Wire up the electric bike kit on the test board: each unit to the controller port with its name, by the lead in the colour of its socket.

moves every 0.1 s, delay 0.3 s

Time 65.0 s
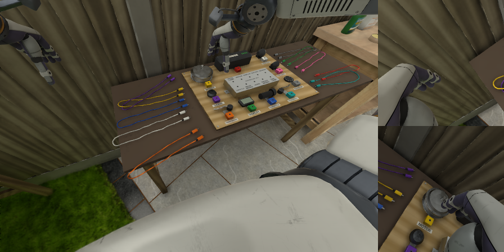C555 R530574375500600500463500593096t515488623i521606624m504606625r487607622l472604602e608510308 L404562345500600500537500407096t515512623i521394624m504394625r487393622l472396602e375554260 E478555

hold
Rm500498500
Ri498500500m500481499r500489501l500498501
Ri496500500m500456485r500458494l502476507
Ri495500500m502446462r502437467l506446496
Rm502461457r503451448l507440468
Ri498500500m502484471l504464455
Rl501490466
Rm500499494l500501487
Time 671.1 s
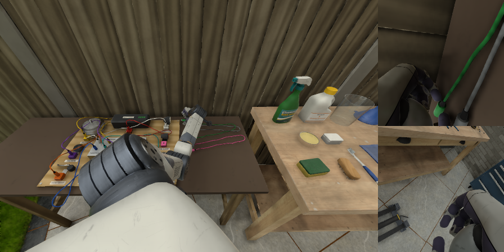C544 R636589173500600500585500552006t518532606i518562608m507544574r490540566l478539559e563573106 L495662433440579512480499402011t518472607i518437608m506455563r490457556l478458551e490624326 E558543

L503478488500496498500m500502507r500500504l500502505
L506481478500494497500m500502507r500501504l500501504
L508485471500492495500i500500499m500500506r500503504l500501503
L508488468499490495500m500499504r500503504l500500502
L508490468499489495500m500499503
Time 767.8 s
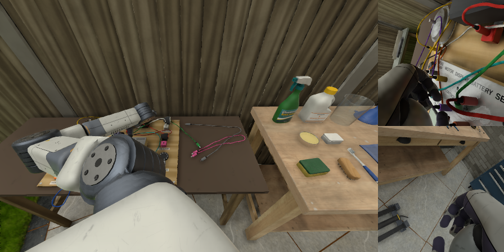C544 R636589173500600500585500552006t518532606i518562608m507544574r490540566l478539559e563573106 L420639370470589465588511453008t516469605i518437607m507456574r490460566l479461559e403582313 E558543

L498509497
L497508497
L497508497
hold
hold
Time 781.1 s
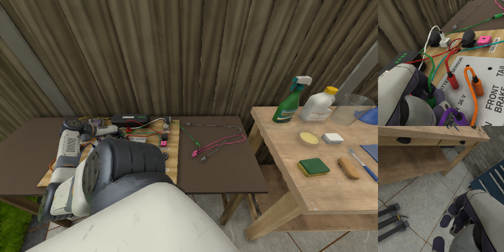C544 R636589173500600500585500552006t518532606i518562608m507544574r490540566l478539559e563573106 L413649375533594496435520427000t527442597i520454607m507455562r490457556l478458550e414610289 E558543

L499498500496500501500t492525509i498485499m500501509r500502509l501502505
L499498500495501501500t491532509i497478500m500501507r500501506l501503508
L498498500494501501500t492530510m500501507r500500502l501502506
L497498500493501501500t492521504m500500505r500500502l501500504
L497499500494500500500t494512501m500501505
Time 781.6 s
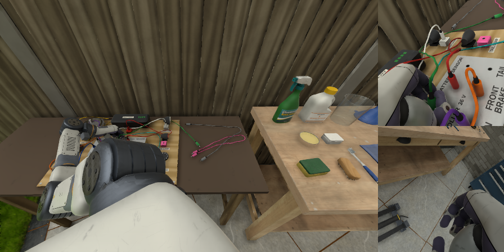C544 R636589173500600500585500552006t518532606i518562608m507544574r490540566l478539559e563573106 L412649375532594493435517426000t527448599i519447607m507456566r490459562l478460554e413609290 E558543

L499499501497500500500t495508500l500500501
Lm500500501r500501501
Lt499501500
Lt500499500
Lt501497500r500500501
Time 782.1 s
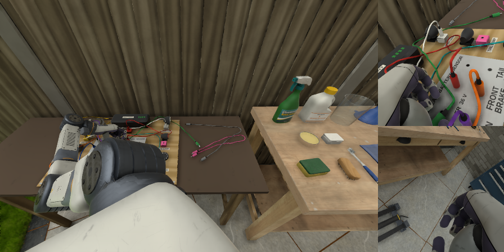C544 R636589173500600500585500552006t518532606i518562608m507544574r490540566l478539559e563573106 L412648375532594485434510426021t515480607i517432607m507457575r490459565l479461560e411606293 E558543

Lt501497499
L500499500t502496500i501504501
L501492502t502496500
L503483504t501496500i500505500
L504474505501499501500t501496500
L504471504502498503500
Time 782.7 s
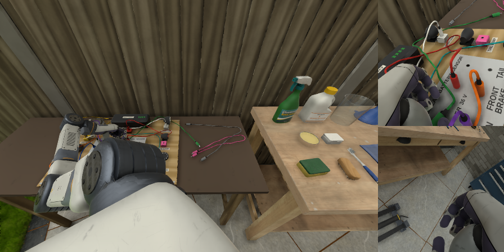C544 R636589173500600500585500552006t518532606i518562608m507544574r490540566l478539559e563573106 L412648375532594485434510426017t516477606i517433608m507456574r490460566l478461560e411606293 E558543

L501476501504496508500t500497500
L499485499505493513500t500499500
L497491497506491516500t500496498i501505498m500500499r500500499l501500499
L497492497507491517500t500498500i500501500m499500500r501500500l501500500
L496493497507491517500t501495498i501504498m500500499r500500499l500500499
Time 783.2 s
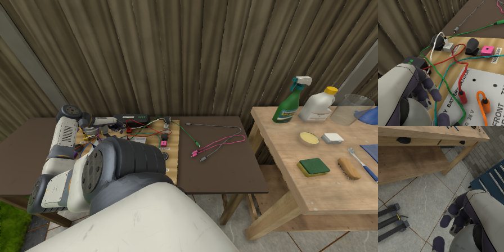C544 R636589173500600500585500552006t518532606i518562608m507544574r490540566l478539559e563573105 L413637377527595488435509424009t517471607i518437608m507456574r490460566l478461560e409604291 E558543

L497494497507492516500t500500501i499497501m500500501r500500501l500500501
L497494497507492517500
L497494497507491517500
L497494497507491517500i500499500
L497495497507491516500r500500499
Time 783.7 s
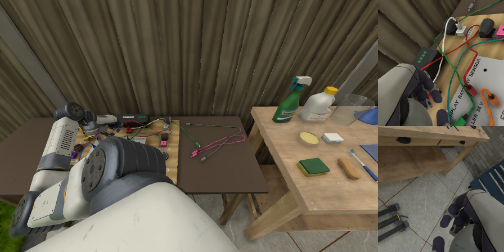C544 R636589173500600500585500552006t518532606i518562608m507544574r490540566l478539559e563573106 L410633376500600501446501416003t518467605i518440607m506456573r490460566l479461559e409605280 E558543

L497495498507492517500
L497495498507492516500
L497495498507492516500
L497496498507492516500
L498496499506493513500
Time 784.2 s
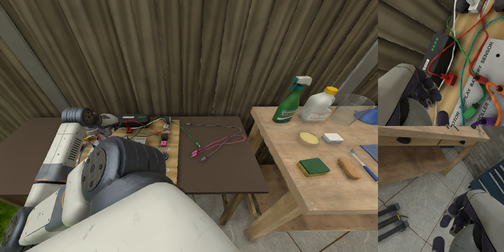C544 R636589173500600500585500552006t518532606i518562608m507544574r490540566l478539559e563573106 L407630375471595511459498409007t517468607i518437608m506456574r490460566l479461560e410606271 E558543

L498497499504495510500
hold
L499500499500499502500
hold
L500500500
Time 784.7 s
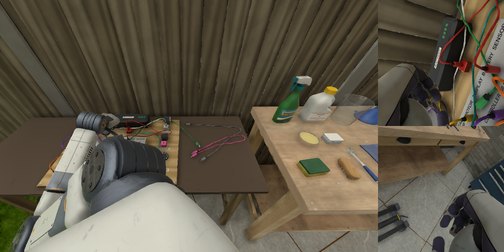C544 R636589173500600500585500552006t518532606i518562608m507544574r490540566l478539559e563573106 L405627375448584516471500404007t517469607i518437608m506456574r490460566l479461560e414610267 E558543

hold
Lt500501501i499499502
Lt501508509i498491511
Lt501522517i497475517
Lt499535515i497466513
Lt498533506i500473504
Lt497520500i501484498
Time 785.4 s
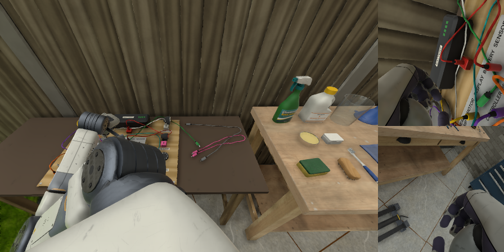C544 R636589173500600500585500552006t518532606i518562608m507544574r490540566l478539559e563573106 L405627374447583515472500404011t518471610i517434612m506456574r490460566l479461560e414610267 E558543

Lt498509498
hold
hold
L500500500501500500500t500486501i500512501
Lt500484502i500511502
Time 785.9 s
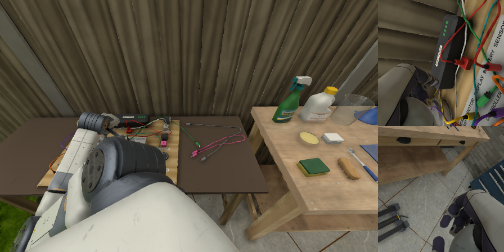C544 R636589173500600500585500552006t518532606i518562608m507544574r490540566l478539559e563573106 L405627374447583515472500404070t515511623i515396624m506456574r490460566l479461560e414610267 E558543

L501500500t500485501i500514501
Lt500488500i500512500
Lt500489500i500510500
Lt500488500i500510500
Lt500490500i500511500
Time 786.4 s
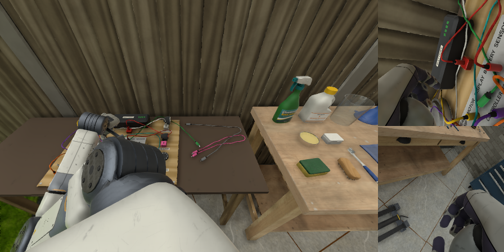C544 R636589173500600500585500552006t518532606i518562608m507544574r490540566l478539559e563573106 L405627375446583516472501404050t515497625i515407626m506456574r490460566l479461560e415610267 E558543

Lt500491500i500511500
Lt500491500i500513500
Lt500491500i500506500
Lt500496500i500506500
Lt500500499i500503499
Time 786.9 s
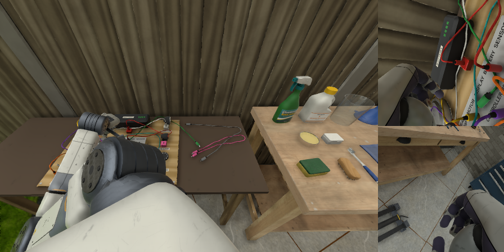C544 R636589173500600500585500552006t518532606i518562608m507544574r490540566l478539559e563573106 L405627375447583516472501404024t515480625i515426626m506456574r490460566l479461560e415611267 E558543

L501502500499501499500t501490497i502514497m500500499r500500499l500500498
L504504499498504498500t501492498i501508498r500500499l500500499
L507507499496508496500t502482495i503516494m500500497r500500498l500500498
L509509498495512494500t499504502i498493502m500500501r500500501l500500501
L508511499495512493500i498490503
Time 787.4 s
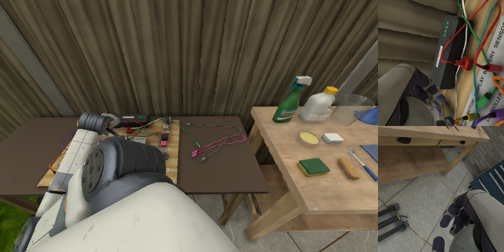C544 R636589173500600500585500552006t518532606i518562608m507544574r490540566l478539559e563573106 L405627375447583516471500404009t515471624i516438625m506456574r490460566l479461560e415610267 E558543

L506512499496509494500
L504513500497506496500
L502514501499504498500
L500515501
L498515501
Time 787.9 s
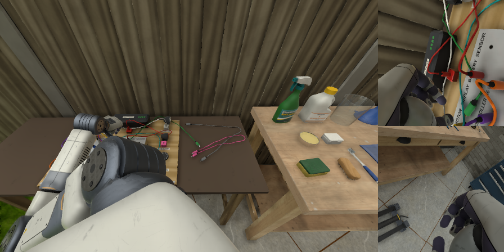C544 R636589173500600500585500552006t518532606i518562608m507544574r490540566l478539559e563573106 L409632374457589517456497410008t515469624i515437625m506456575r490460566l478461560e411607266 E558543

L498512500
hold
L500502500
hold
hold
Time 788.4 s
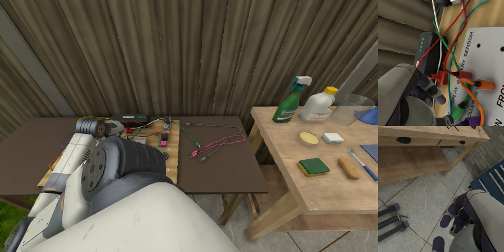C544 R636589173500600500585500552006t518532606i518562608m507544574r490540566l478539559e563573106 L409639374459590518453497412009t515470625i515436625m506456575r490460566l478461560e413608266 E558543

L500505500
L499510499499500499500
L499513499
L499511500
L499510500t501500500
L499509500
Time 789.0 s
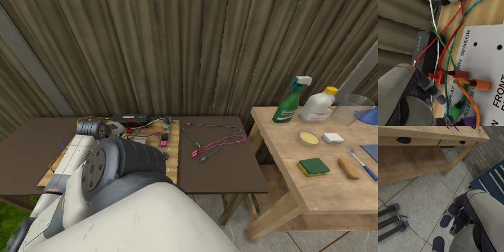C544 R636589173500600500585500552006t518532606i518562608m507544574r490540566l478539559e563573106 L409641374460590518453496412009t514470625i515436625m506456575r490460566l478461560e413608265 E558543

L500507500
L500504500
Lt502500499
hold
hold
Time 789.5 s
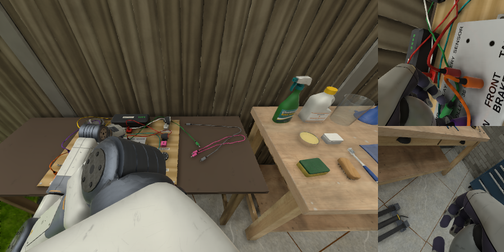C544 R636589173500600500585500552006t518532606i518562608m507544574r490540566l478539559e563573106 L409645374460590517453496412009t514470625i515437625m506456575r490460566l478461560e414609265 E558543

hold
L499504499503500498500
L499504499506500497500t501501501
Li500498501
hold
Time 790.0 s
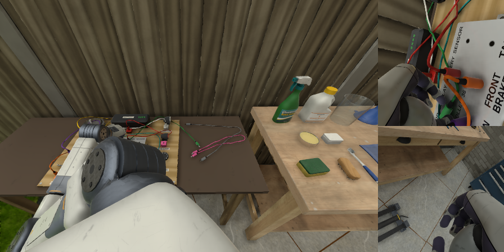C544 R636589173500600500585500552006t518532606i518562608m507544574r490540566l478539559e563573106 L409645375460590517453496412008t515470624i515437625m506456575r490460566l478461560e414609265 E558543

L499504500501500500500
Li500500499
hold
Lt501495500i500506500
Li500503500
Lt501495500i500505500
Lt502495500i501506500
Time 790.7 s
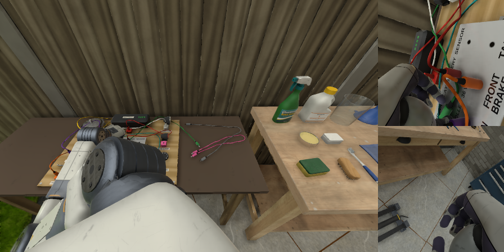C544 R636589173500600500585500552006t518532606i518562608m507544574r490540566l478539559e563573106 L409645374462590522453502412009t514470624i516436625m506456575r490460566l478461560e415610263 E558543

Lt502495500
Lt502500500i501506500
Lt502488496i502514495m500500498r500500499l501500499
Lt503477492i504524490m500500497r500500497l501500497
Lt504469487i506531484m500500497
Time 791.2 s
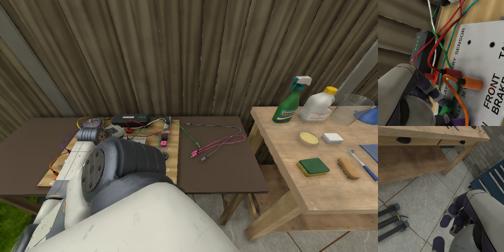C544 R636589173500600500585500552006t518532606i518562608m507544574r490540566l478539559e563573106 L409645375462590523453503412002t514466625i515441627m506456575r490460566l478461560e415611263 E558543

L499504499i505530485m500500497r500500497l501500497
Lm500500497r500500497l501500497
Lm500500497r500500497
Lm500500497r500500497l500500498
Lm500500497r500499497l500500498
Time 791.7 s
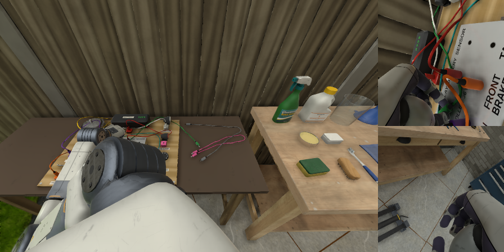C544 R636589173500600500585500552006t518532606i518562608m507544574r490540566l478539559e563573106 L409645375462590523453503412000t511463624i517443626m506456570r490460562l479461556e416611263 E558543

hold
Lm500500497r500499498l500499498
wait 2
L501500501498499499500m500499498r499499499l500499499
L504496502497500498500
L506491504495501493500
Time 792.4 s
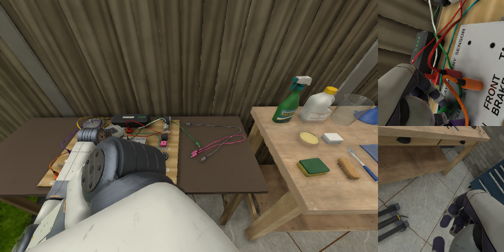C544 R636589173500600500585500552006t518532606i518562608m507544574r490540566l478539559e563573106 L409645375462590523453503412000t511463624i516443626m507456564r491459557l479460552e416611263 E558543

L505488505494502489500t507478492i504523490r500499499l500499499
L502489504492502485500t506486496i502515495e488490518
L499491502490502483500r500499499e494497521
L497493502490502482500e499502523
L497494502490502482500i502515494e498500523
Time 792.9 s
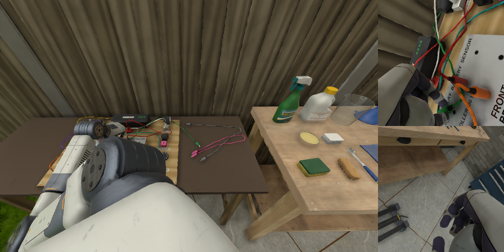C544 R636589173500600500585500552006t518532606i518562608m507544574r490540566l478539559e563573106 L412642376473595517452502412000t510463624i516444626m507455563r490458556l478458551e413608266 E558543

L497495502490502482500
L497495502490502483500
L496496501490502483500
L496497501490502483500t504484495
L496499501491502483500
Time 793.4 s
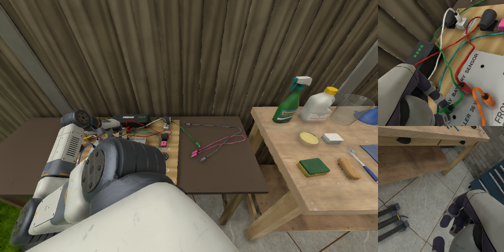C544 R636589173500600500585500552006t518532606i518562608m507544574r490540566l478539559e563573105 L412639376503600500450502414000t511465625i516444626m507455563r490457555l478458550e411607277 E558543

L496500502491502483500
L496502501490502483500
L496502501490502483500
L496502501491502483500
L496502501491502484500
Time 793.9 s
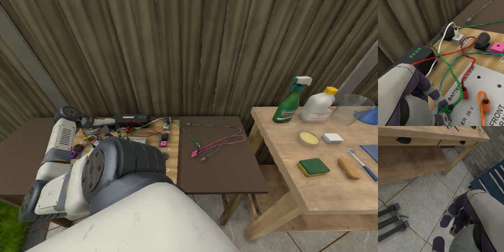C544 R636589173500600500585500552006t518532606i518562608m507544574r490540566l478539559e563573106 L411638376531594484447503415000t511465625i516444626m507455563r490457555l478458550e408604288 E558543

L497502501492502487500
L498501500494502490500e499491518
L499500500
hold
L500500500500500500500
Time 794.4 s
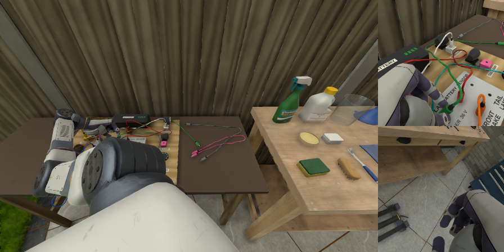C544 R636589173500600500585500552006t518532606i518562608m507544574r490540566l478539559e563573105 L410639375553579469445504416000t511465625i516444626m507455563r490457555l478458550e409600301 E558543

L500500500
hold
Lt503484495
L500500500497500499500
L501501501492499497500
L501502502487498496500
